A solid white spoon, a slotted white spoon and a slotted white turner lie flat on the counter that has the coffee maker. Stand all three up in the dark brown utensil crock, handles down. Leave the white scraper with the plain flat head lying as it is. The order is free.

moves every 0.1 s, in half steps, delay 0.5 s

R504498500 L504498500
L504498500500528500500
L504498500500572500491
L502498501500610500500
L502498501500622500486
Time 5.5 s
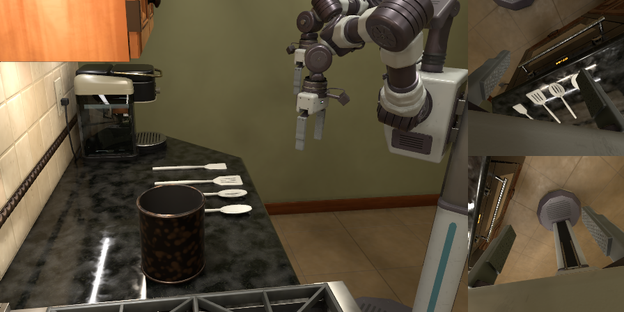C522 R566575598500600500560500580104e623504621 L556593511500600500440500420104e583506456

L502498501500624500500
L504498500500624500486
L504500500500626500500
L504500500500624500486
L487500507498598503500
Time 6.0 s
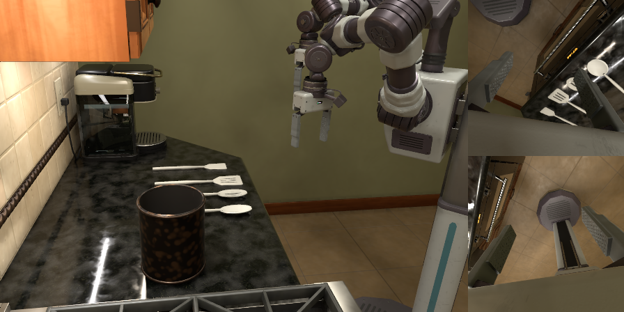C522 R567575598500600500560500580104e623504621 L556593511500600500409500458094e583507455

L464500519495560509486
R503500502 L432502535492532514500
L409504548490524517487
L394508553488526521500e438480589
L391510556489526524486e431498583
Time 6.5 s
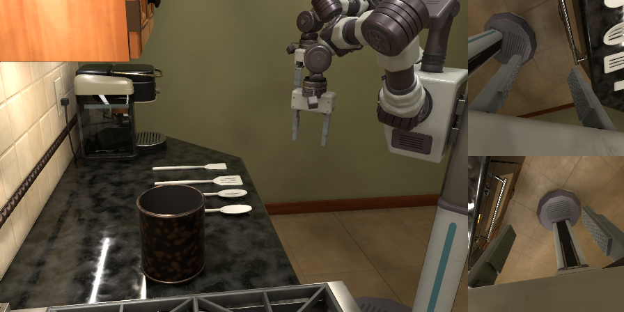C522 R567575598500600500560500580104e623504621 L556593511501600500416501555068e581508455

L390514553489526524500e433506582
L391516551491528525500e434516577
L391522551488530525500e435522576
L393528552488530525500e437530572
L396538550488530525500e438542566
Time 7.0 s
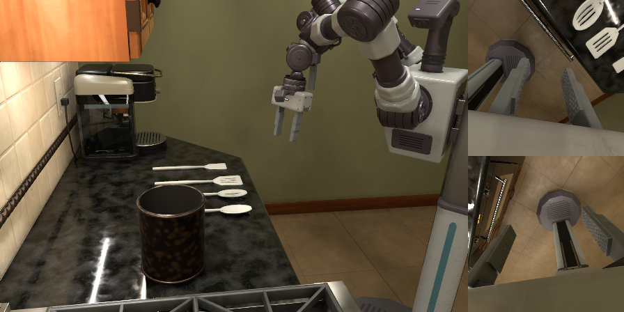C522 R566575598500600500560500580104e623504621 L537594520488599493436497577048e572503469

L400544547489530528500e440550558
L407552539489530528500e439562548
L414560534489530528500e443566541
L425570527489528524500e442578529
L435578521490524522500e450576527
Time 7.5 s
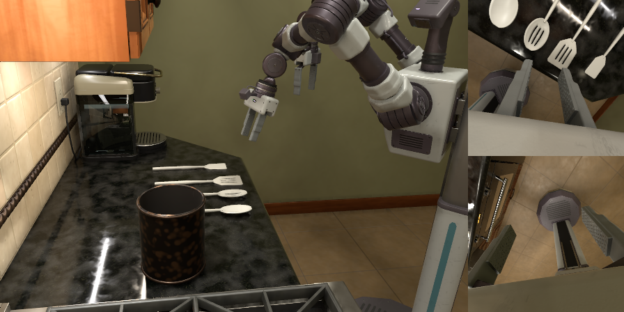C522 R567575598500600500560500580104e623504621 L511600532468594489457496590040e556506488

L451580514494516515500
L467574506
L483552502
L494526499501500503500
hold
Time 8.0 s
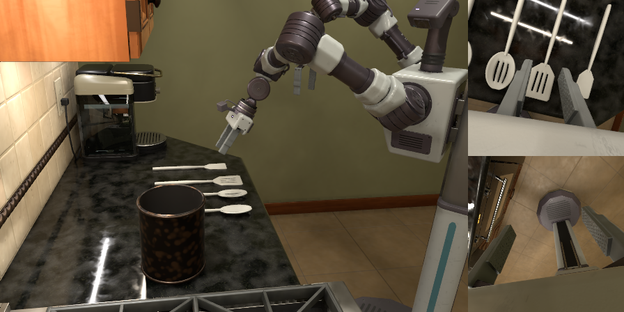C522 R566575598500600500560500580104e623504621 L490615541448585490481499598040e543520499

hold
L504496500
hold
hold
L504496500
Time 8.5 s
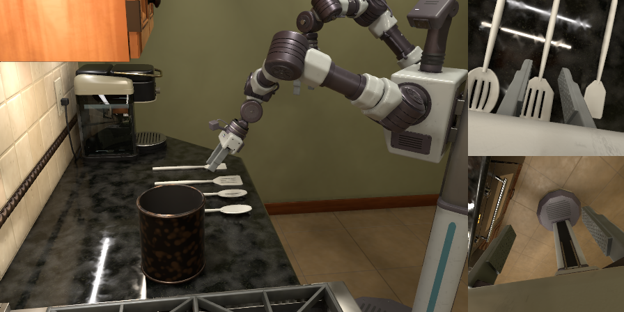C522 R566575598500600500560500580104e623504621 L483628542443582491486501599040e536531503

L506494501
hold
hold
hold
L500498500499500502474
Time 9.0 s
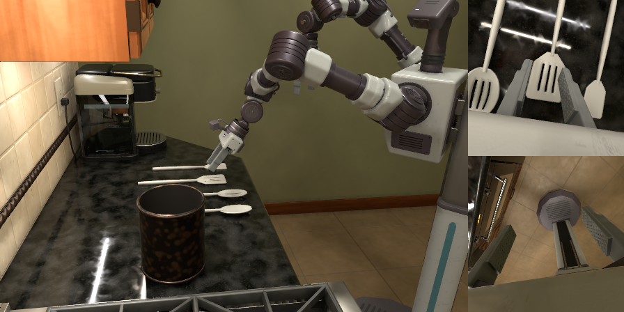C522 R566575598500600500560500580104e623504621 L483628542443582492486500599040e536531503

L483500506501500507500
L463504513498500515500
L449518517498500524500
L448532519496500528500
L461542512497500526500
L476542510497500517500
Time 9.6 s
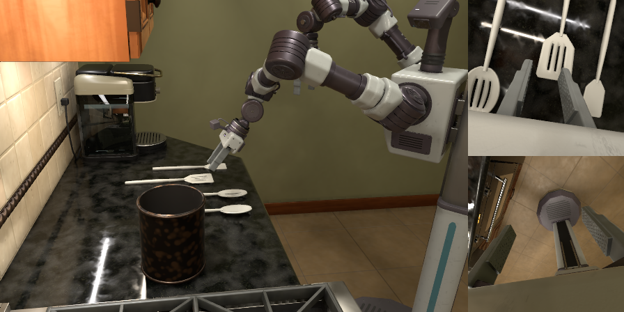C522 R566575598500600500560500580104e623504621 L483628542443582492486500599038e537531503

L491538504500500509500
L500530500
L511518492
L521506487
L530502480e497506480
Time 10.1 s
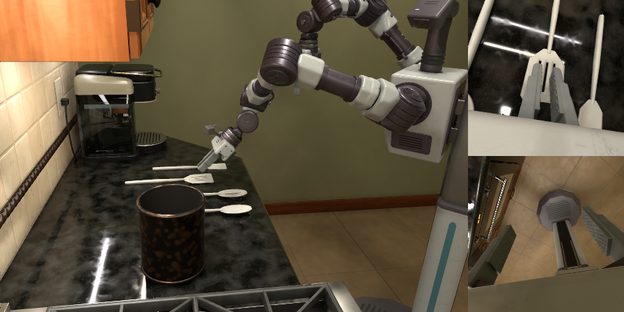C522 R566575598500600500560500580104e623504621 L473633546430571490485500599014e534537512

L534502476e498506476
L534502476
L532500476
L519490483
L503474490499500497527
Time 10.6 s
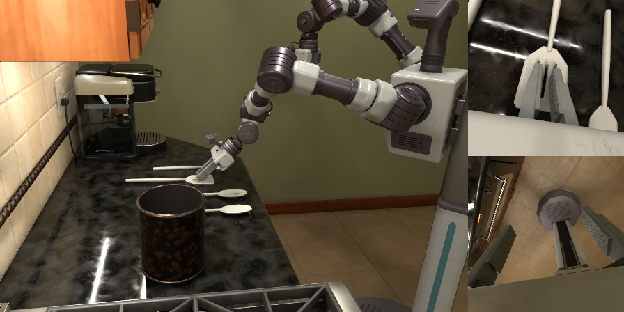C522 R567575598500600500560500580104e623504621 L472640545427568490486499599013e532542515

L478456494500498491500
L458448493503496483500
L447458489504494472500
L447474489504494468500
L465488492504496477500
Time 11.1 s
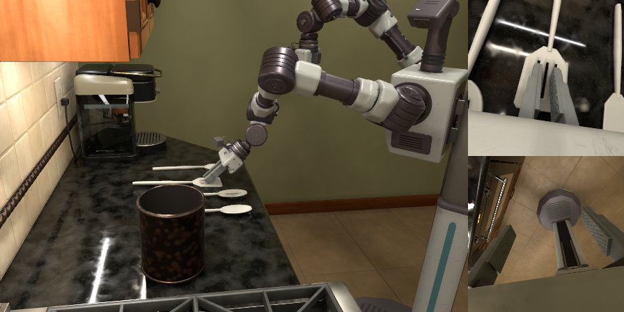C522 R566575598500600500560500580104e623504621 L479639540427568490486499599014e532542510

hold
L503498502501500498500
hold
hold
L496510500500502500500
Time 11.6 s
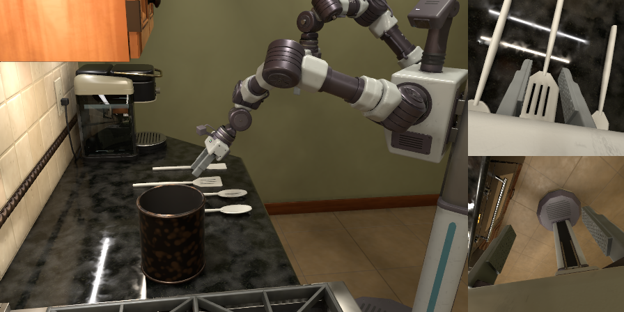C522 R567575598500600500560500580104e623504621 L469631538440579489482500598040e534536503

L488526500500504500486
L484538500500504500500
L486540501500504500500
L488534500
L493528501501502503473
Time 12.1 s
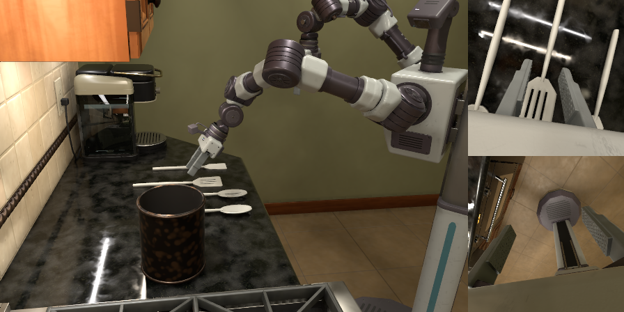C522 R567575598500600500560500580104e623504622 L467630538443582490482500598040e534536503

L498516499
L500510500
hold
hold
hold
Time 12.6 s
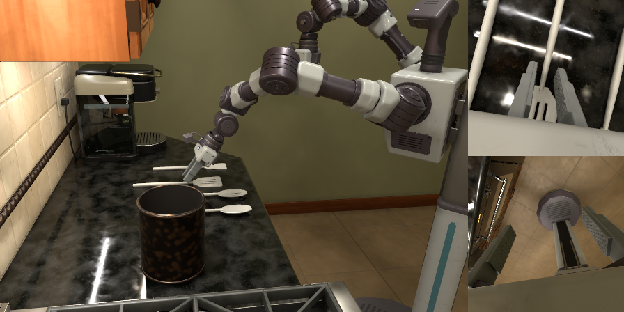C522 R566575598500600500560500580104e623504621 L463639538444582491484500599026e532542505

L503478499503498499500
L502452497507494499500
L503420490518486501500
L508404486526478503500e519466442
L508398477530474503500
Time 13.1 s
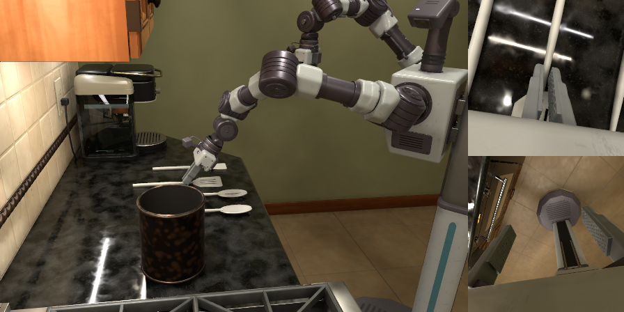C522 R567575598500600500560500580104e623504621 L462641538443581492485500599009e532543505

L509400471531472501500
L507402463531472501500
R502500501 L507404458533472502500
L510406450532472504500
L512406442532472504500
